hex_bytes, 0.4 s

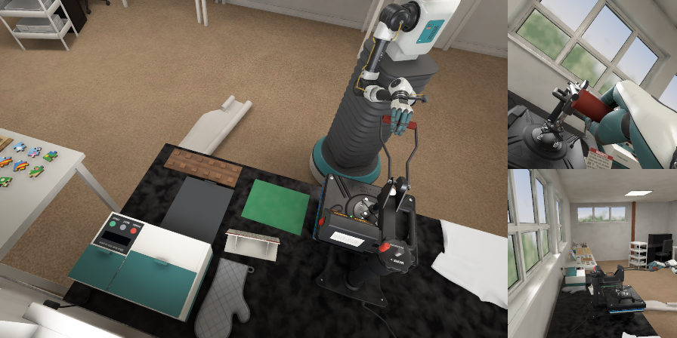R 608 756 709, -22 64 -73, -20 -76 -61, 0, tips 17 47 121, 20 55 127, 6 46 123, -11 44 119, -27 88 110. Base. Camera 1124, 4 83 56, 100 -4 0

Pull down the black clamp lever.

800800800800800800FFF800800800800800800800800800800800800800800800800800800
